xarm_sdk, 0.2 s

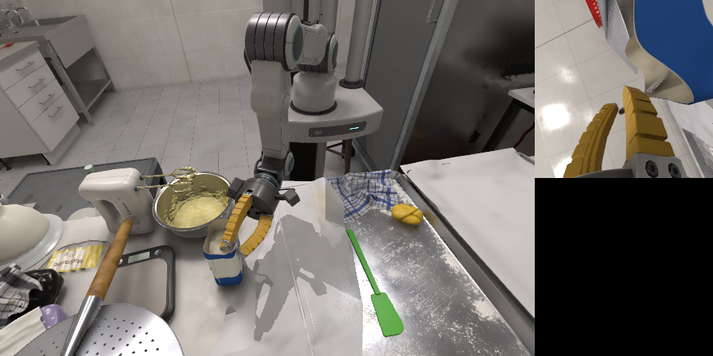R 556 -287 181, 86 -50 -9, -1 16 -99, 21. Camera 840 -231 600, -74 6 -67, 13 99 -6
arm.set_servo_cartesian([555.7, -286.9, 181.2, -95.0, 7.4, -120.7])
arm.set_gripper_position(176)

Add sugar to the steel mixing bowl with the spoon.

arm.set_servo_cartesian([555.7, -286.9, 181.1, -94.8, 7.4, -120.7])
arm.set_gripper_position(0)
